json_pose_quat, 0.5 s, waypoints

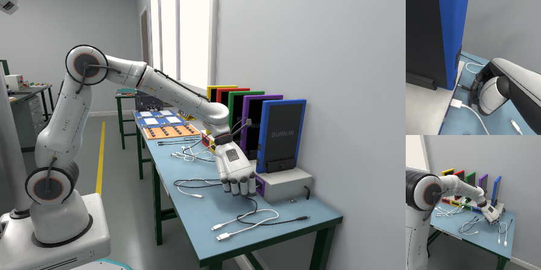R 625 -218 16, 29 4 -96, -26 -96 -12, 0, tips 21 55 155, 27 72 157, 9 63 91, -14 60 81, -31 59 74. Base. Camera 150 -748 452, 47 83 -30, 88 -48 2
{"arm": {"position": [0.625, -0.218, 0.016], "rotation": [0.040, -0.979, 0.137, -0.144], "gripper": 0.000, "thumb": [0.021, 0.055, 0.155], "index": [0.027, 0.072, 0.157], "middle": [0.009, 0.063, 0.091], "ring": [-0.014, 0.060, 0.081], "little": [-0.031, 0.059, 0.074]}, "base": [0.000, 0.000, 0.000]}

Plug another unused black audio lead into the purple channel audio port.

{"arm": {"position": [0.627, -0.216, 0.019], "rotation": [0.040, -0.979, 0.138, -0.145], "thumb": [0.025, 0.061, 0.152], "index": [0.028, 0.068, 0.154], "middle": [0.009, 0.063, 0.093], "ring": [-0.015, 0.060, 0.082], "little": [-0.030, 0.058, 0.075]}}
